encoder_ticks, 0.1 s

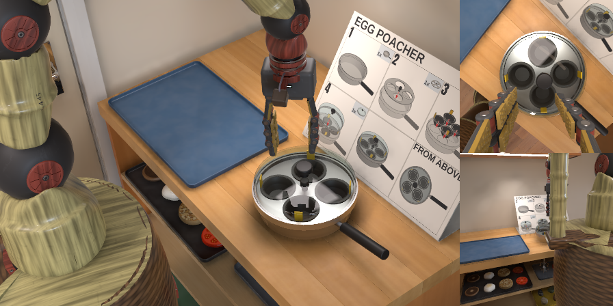R joints -12 7 33 106 0 33 -45, 497 104 187, 1 0 -100, 84 -54 1, 59. Torso joints 367. Camera 64 -912 1125, 22 72 -65, 93 -36 -9
1907,2128,2420,3255,2048,2427,1535,59,367

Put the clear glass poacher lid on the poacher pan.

1909,2060,2412,3312,2053,2452,1528,99,367
